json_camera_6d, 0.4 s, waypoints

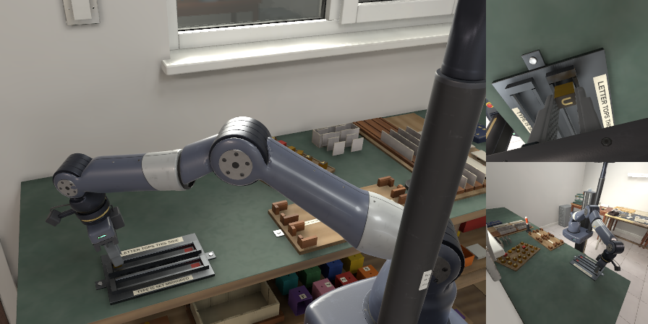R -281 207 991, 18 81 56, -38 -47 80, 23. Base. Camera 728, 1 -86 -50
{"arm": {"position": [-0.281, 0.207, 0.991], "rotation": [-0.908, 0.357, -0.218, -0.376, -0.468, 0.800], "gripper": 0.023}, "base": [0.000, 0.000, 0.000]}

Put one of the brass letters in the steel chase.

{"arm": {"position": [-0.281, 0.216, 0.995], "rotation": [-0.909, 0.356, -0.218, -0.376, -0.468, 0.800], "gripper": 0.000}, "base": [0.000, 0.000, 0.000]}
